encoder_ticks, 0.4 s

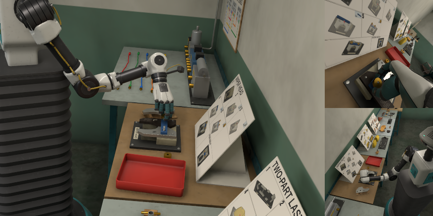R joints 27 -3 78 -41 -106 88, 482 -315 80, 0 0 -100, -12 -99 0, 26, tips 13 25 125, 23 66 125, 7 66 126, -10 40 66, -21 39 60. Torso joints 435. Base. Camera -192 -1529 764, 43 80 -42, 89 -44 9
2352,2014,2930,1582,847,3046,26,13,25,125,23,66,125,7,66,126,-10,40,66,-21,39,60,435,0,0,2048

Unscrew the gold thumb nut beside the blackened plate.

2241,2041,3112,1679,1015,2679,7,16,41,121,22,62,124,6,63,123,-10,40,61,-20,39,55,435,0,0,2048
